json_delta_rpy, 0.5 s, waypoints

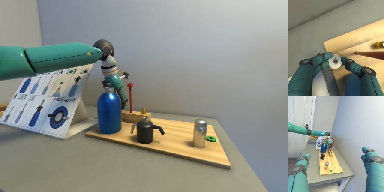R 450 -249 360, 32 95 -7, 90 -28 33, 126, tips 0 -75 146, 12 74 147, -12 74 147. L 617 339 79, 38 1 -93, -34 -93 -15, 22, tips 0 20 144, 12 -15 144, -12 -22 146. Base. Head 23 8. Camera 187 36 197, 91 39 -15, 39 -92 0

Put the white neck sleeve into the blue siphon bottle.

{"left": {"position": {"x": 0.1, "y": 0.1, "z": 8.6}, "grip": 0.05, "thumb": {"thumb_x": 0.0, "thumb_y": -17.0, "thumb_z": -6.0}, "index": {"index_x": 0.0, "index_y": 8.7, "index_z": -2.1}, "middle": {"middle_x": 0.0, "middle_y": 19.9, "middle_z": -6.9}}, "base": {"forward": -0.1, "left": 0.0, "turn_left": 0.0}, "head": {"pan": -0.1, "tilt": 0.0}}
